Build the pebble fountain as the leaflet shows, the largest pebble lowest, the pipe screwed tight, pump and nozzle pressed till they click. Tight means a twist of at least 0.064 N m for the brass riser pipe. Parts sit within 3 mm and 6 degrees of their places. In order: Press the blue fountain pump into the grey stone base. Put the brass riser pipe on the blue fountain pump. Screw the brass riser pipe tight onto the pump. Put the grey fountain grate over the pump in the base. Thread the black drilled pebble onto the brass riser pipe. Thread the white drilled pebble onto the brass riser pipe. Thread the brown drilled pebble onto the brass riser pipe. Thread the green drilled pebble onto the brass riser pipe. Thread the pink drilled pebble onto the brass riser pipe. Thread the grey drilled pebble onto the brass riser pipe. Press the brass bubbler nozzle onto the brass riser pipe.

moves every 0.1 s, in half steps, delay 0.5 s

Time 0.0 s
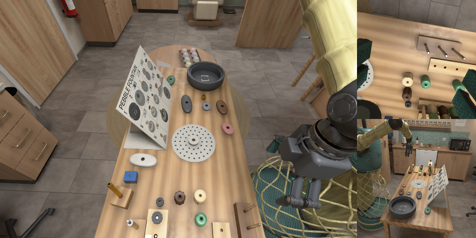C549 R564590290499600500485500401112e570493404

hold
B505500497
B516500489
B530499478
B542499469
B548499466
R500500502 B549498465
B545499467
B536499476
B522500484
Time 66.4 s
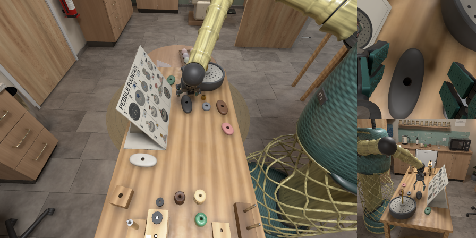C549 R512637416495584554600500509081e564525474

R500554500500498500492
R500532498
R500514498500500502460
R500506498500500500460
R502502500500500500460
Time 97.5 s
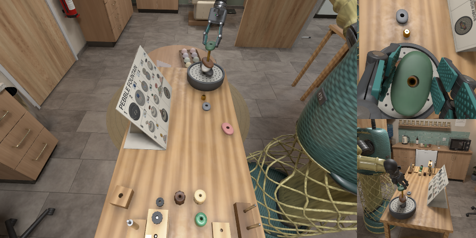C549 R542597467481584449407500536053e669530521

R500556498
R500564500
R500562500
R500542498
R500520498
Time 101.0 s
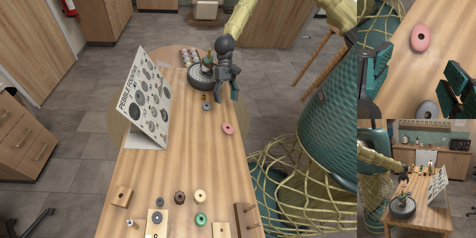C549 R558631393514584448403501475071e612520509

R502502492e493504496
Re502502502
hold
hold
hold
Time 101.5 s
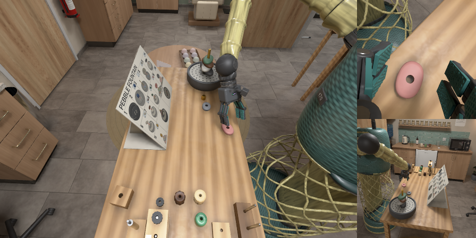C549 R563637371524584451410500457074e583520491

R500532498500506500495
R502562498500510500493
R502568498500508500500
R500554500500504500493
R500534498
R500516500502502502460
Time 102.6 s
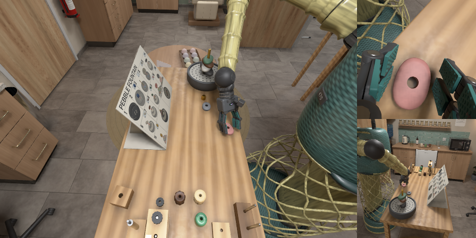C549 R563652370521584449408500462056e577528489

hold
hold
hold
hold
hold
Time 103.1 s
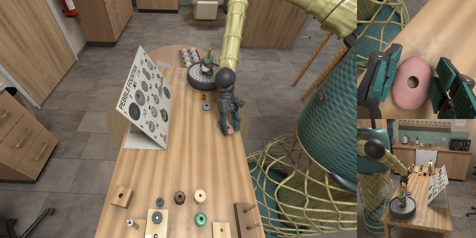C549 R563652371520584449407500462050e577528489

R500468500
R499434504e530462511
R495408521e559450532
R492400545e587460552
R485412577500500498500
R480430600
R477442612498502498500
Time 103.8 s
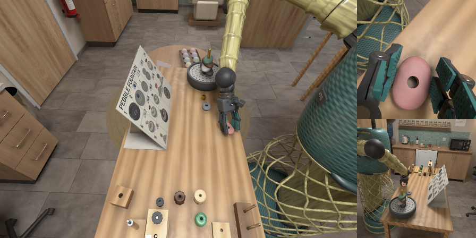C549 R563650370520584449407500462050e578527490

R477446614
R477446614500502500500
R475446611
R475446611
R477448614502502498500e576500519
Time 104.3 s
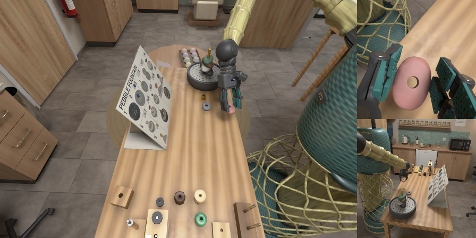C549 R559625389520584449407500463050e609518507

R477448614
R477446614
R474450615
R474458617500502500500
R475472611
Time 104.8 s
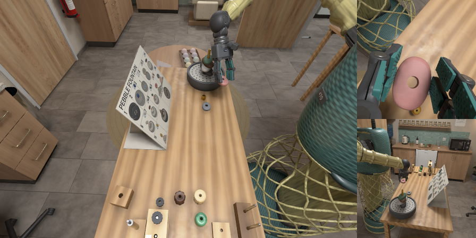C549 R553610420519584448406499465050e636521517

R479486602
R484498580502502498500
R487504557
R493504529
R498502510
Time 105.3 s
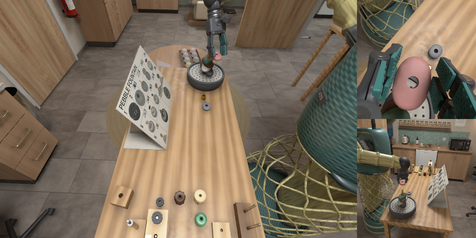C549 R548598448518584448406499467050e647522519

hold
hold
hold
hold
R497506497
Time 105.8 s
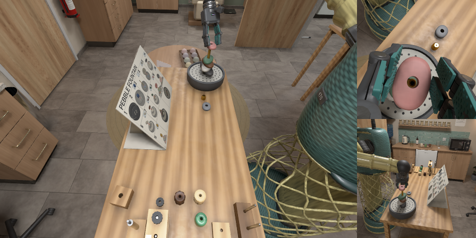C549 R544597467518583448405500468050e649524520

R495512495
R497516495
R498524498
R500548498
R500570500
R500558500
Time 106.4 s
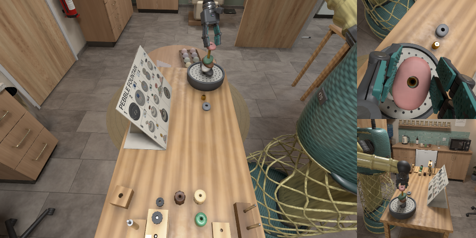C549 R544598467518584448405500468050e649524520

R500528500
R502506498
hold
hold
hold
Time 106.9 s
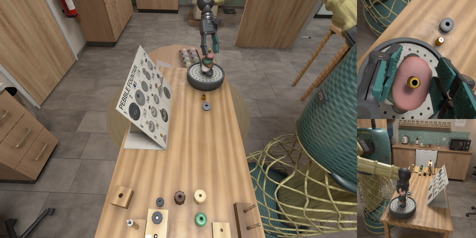C549 R543612467518583448405501468050e645528520

R498498498500500500515
hold
hold
R500498500
hold
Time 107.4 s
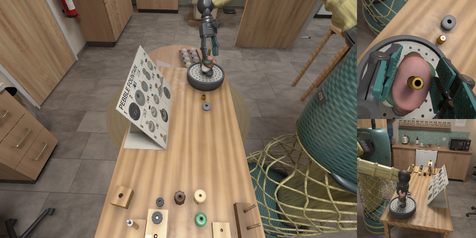C549 R543613467518584448405500468050e645528520

hold
hold
R500478484500502500500
R498466463500508500503
R496496427502516500500
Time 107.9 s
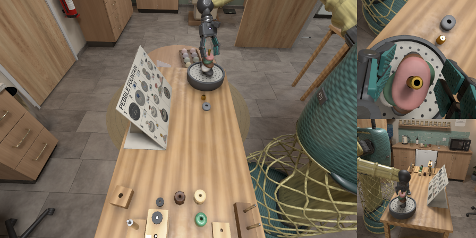C549 R543612467518584448405500468065e645528520

R495538396500524500500
R492560381500526500500
R492564381500526500500
R494564380500528500500
R494562380500528502503e434488483
R495560384500528502500e422482474
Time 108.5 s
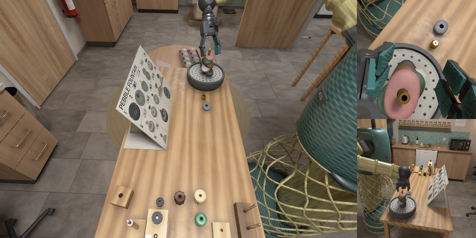C549 R543611456513584447403500476068e643526519

R494558390500526502500e413482468
R495546413498520502500e423486468
R499532438498514502500e444486475
R501516469500508502500e471492485
R502506490500504500500
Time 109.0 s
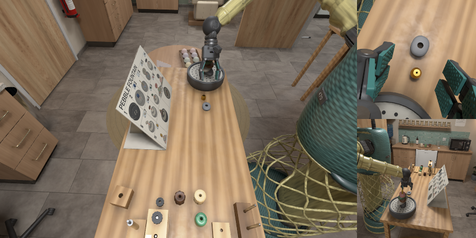C549 R540628424500584446400500500071e625523515

hold
hold
hold
hold
R498532500500494500494
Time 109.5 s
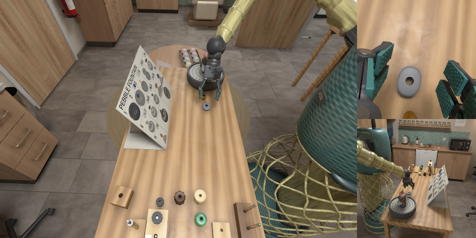C549 R540637407492584446401500514071e612520509

R498562500500490500492
R500570500
R502556500500498500493
R502532498
R500514498500500502460
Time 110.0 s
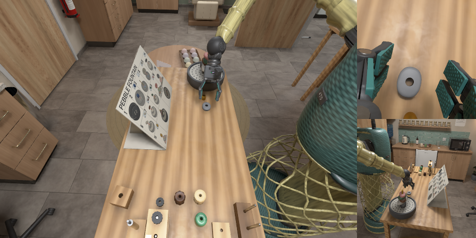C549 R539637407492584446401500514071e612521509

R500504500502500502460
R500502500502500500460
R500502500500500498490
R500502500500500500490
R500502500500500500490
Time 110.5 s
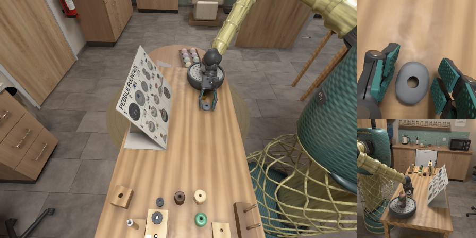C549 R539651407495584445400500510052e606530509

hold
hold
hold
hold
R500472500e508480500
